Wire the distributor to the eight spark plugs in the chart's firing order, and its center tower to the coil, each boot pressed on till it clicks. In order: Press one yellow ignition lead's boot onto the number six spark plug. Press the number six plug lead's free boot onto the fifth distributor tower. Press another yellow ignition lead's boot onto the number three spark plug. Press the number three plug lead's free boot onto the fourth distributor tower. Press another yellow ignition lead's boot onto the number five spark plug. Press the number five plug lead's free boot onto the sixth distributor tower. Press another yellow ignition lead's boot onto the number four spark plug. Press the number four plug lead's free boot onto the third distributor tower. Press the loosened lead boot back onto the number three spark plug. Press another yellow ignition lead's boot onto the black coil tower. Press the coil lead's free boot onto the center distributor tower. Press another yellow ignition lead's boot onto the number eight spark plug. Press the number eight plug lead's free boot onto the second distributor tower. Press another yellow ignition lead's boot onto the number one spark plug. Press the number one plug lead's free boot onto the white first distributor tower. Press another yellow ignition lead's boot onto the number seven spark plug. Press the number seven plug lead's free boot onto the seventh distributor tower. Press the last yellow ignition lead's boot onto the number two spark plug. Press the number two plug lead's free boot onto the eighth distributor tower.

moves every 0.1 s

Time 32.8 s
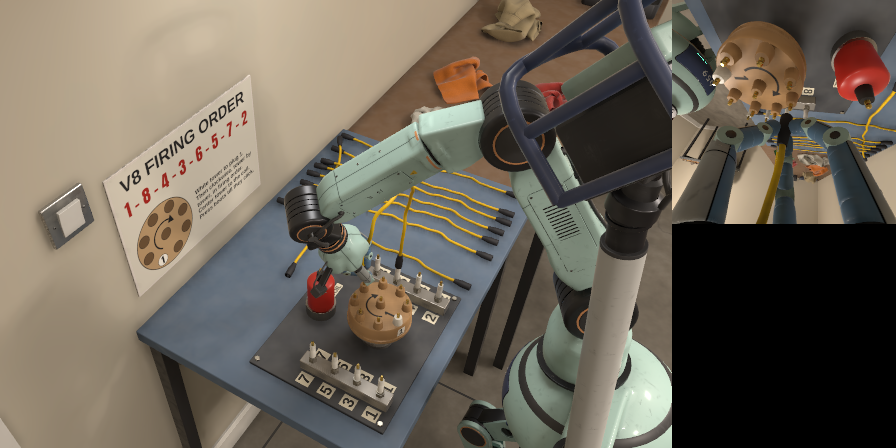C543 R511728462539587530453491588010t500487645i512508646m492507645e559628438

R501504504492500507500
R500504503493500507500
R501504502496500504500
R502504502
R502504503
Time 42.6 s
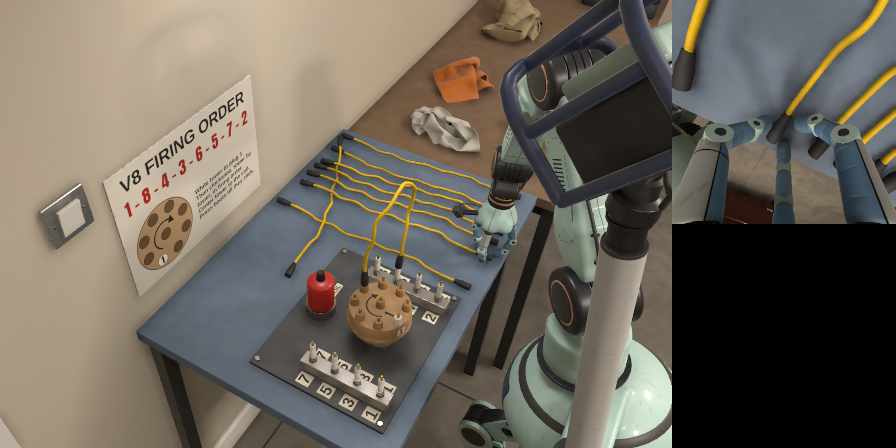C543 R588769512496600494554508584029t500477647i518510646m480511646e588630477

R499508499t500506500i496498501
R499509499i497499501m503499501
R500510499t500499500i497499501m503500501
R500510498i497499501m498502501
Rt500502499i501501501m499502501
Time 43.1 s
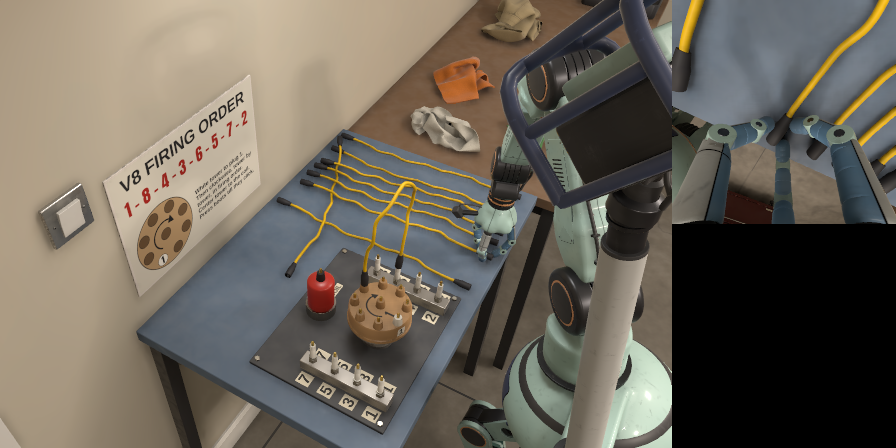C543 R588769513496600495554507584022t500479647i515508645m482508645e588630477

Rt500513495i490495495m510496496
Rt500522490i480489488m521490489
Rt500526486i473485481m528485482
Rm522486484
Ri483484485m516486488
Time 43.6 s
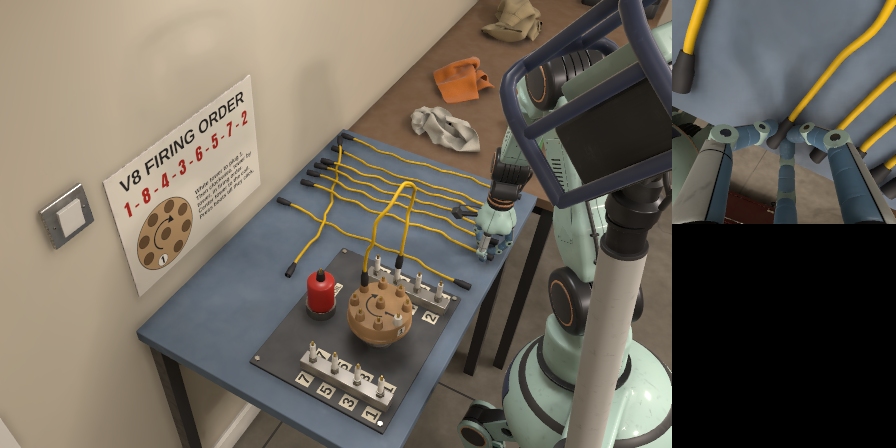C543 R588770512495600493554509584008t500484644i505508641m494508640e588631478

hold
hold
hold
hold
hold
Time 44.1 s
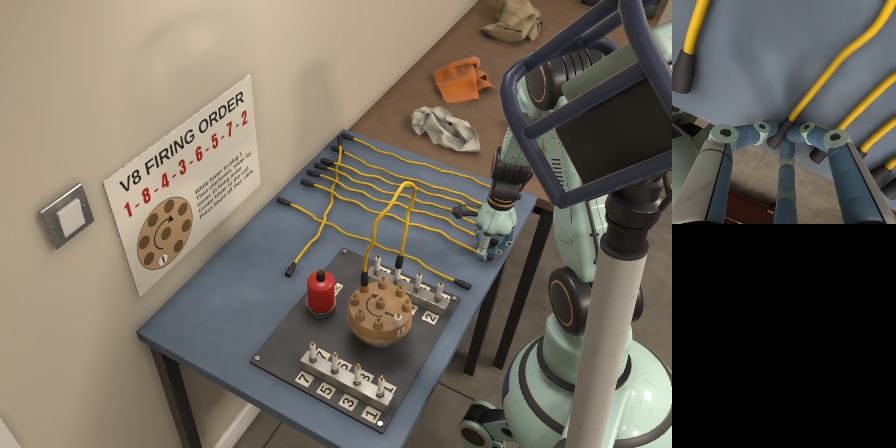C543 R588770512495600492554509584008t500484644i505508641m494508641e588631478

hold
hold
R501503500
R500498501
R498488501
